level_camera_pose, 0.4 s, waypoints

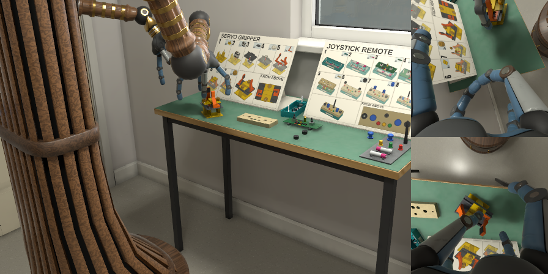R -37 538 1812, 0 100 1, -14 -1 99, 75, tips 0 0 178, 95 1 179, 0 95 179, -94 0 179. L -128 481 2054, 57 79 -23, -38 0 -92, 0, tips 0 8 162, 131 0 169, 0 -8 162, -131 0 169. Base. Camera 629, -2 37 93, 100 6 0
R491634703500600501486499599075t500500500i500500500m500500500r500500500 L468620764557579477462500408000t500500500i500500500m500500500r500500500 B500500500

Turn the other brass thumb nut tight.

R491638703500600500473500596075m500499501 Lt500498499m500503498
